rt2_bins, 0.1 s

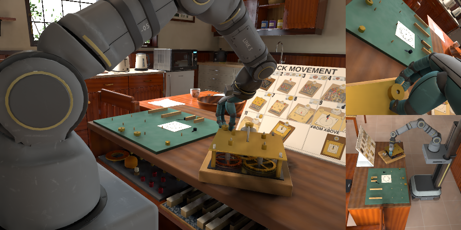R 577 83 98, 0 0 -100, 36 93 0, 22, tips 8 20 104, 19 55 105, 5 54 105. Base. Camera -28 -344 323, 65 71 -26, 74 -67 1

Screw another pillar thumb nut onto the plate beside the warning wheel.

0 128 128 128 128 128 128 141 129 127 128 128 128 128 128 128 128 128 128 128
